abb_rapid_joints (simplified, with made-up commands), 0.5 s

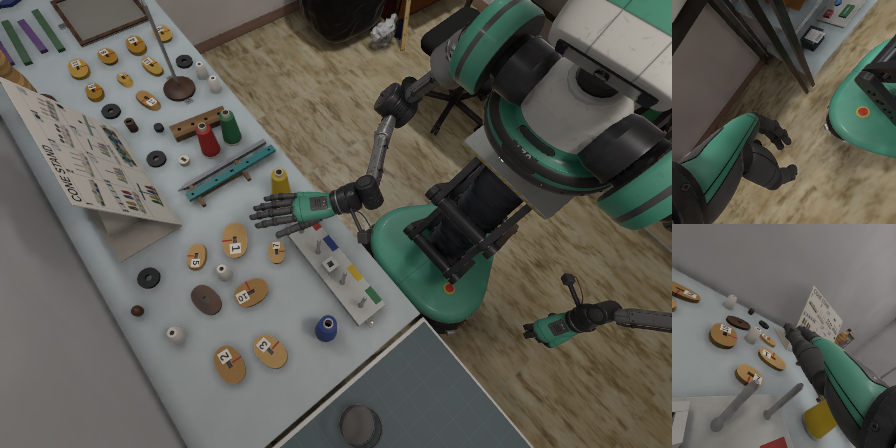R joints 19 27 -31 110 -28 -77 66, 560 -237 837, 40 -23 -89, 77 -45 46, 29, tips 55 104 74, 27 143 97, 4 153 102, -18 145 98, -40 123 85. L joints -12 94 -64 121 156 25 -81, 118 364 626, -33 8 -94, -91 25 34, 30, tips 15 -24 124, 24 -69 125, 7 -69 126, -10 -40 66, -22 -39 59. Torso joints 240. Base. Camera 752 82 1698, -31 -28 -91, -78 62 7
T_ROB_R: MoveAbsJ [19.5,27.1,-30.5,110.3,-28.0,-77.1,66.1], v10, fine, tool0;
T_ROB_R: g_MoveTo 29.0;
T_ROB_R: Set_thumb [55.0,104.1,74.5];
T_ROB_R: Set_index [26.6,143.2,97.0];
T_ROB_R: Set_middle [3.9,152.9,102.2];
T_ROB_R: Set_ring [-17.7,144.8,97.5];
T_ROB_R: Set_little [-39.7,122.9,85.0];
T_ROB_L: MoveAbsJ [-12.0,93.8,-63.6,120.9,156.0,24.7,-81.2], v10, fine, tool0;
T_ROB_L: g_MoveTo 30.4;
T_ROB_L: Set_thumb [15.0,-23.9,124.4];
T_ROB_L: Set_index [23.9,-69.3,125.4];
T_ROB_L: Set_middle [6.6,-69.3,125.5];
T_ROB_L: Set_ring [-9.7,-40.5,66.2];
T_ROB_L: Set_little [-21.7,-39.3,59.2];
Set_torso [240.2];
Set_base [0.0,0.0,0.0];

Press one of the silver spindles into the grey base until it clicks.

T_ROB_R: MoveAbsJ [17.4,27.6,-32.4,104.3,-31.7,-71.2,72.9], v100, fine, tool0;
T_ROB_R: g_MoveTo 29.1;
T_ROB_R: Set_thumb [55.9,103.6,75.2];
T_ROB_R: Set_index [26.5,143.2,96.9];
T_ROB_R: Set_middle [3.9,153.1,102.0];
T_ROB_R: Set_ring [-17.8,145.0,97.4];
T_ROB_R: Set_little [-39.9,123.3,84.9];
T_ROB_L: MoveAbsJ [-12.0,93.9,-63.6,121.0,155.9,24.8,-81.1], v10, fine, tool0;
T_ROB_L: g_MoveTo 30.8;
T_ROB_L: Set_thumb [14.8,-24.0,124.4];
T_ROB_L: Set_middle [6.6,-69.4,125.5];
T_ROB_L: Set_ring [-9.8,-40.5,65.9];
T_ROB_L: Set_little [-21.5,-39.3,59.3];
Set_base [0.0,-0.1,0.0];
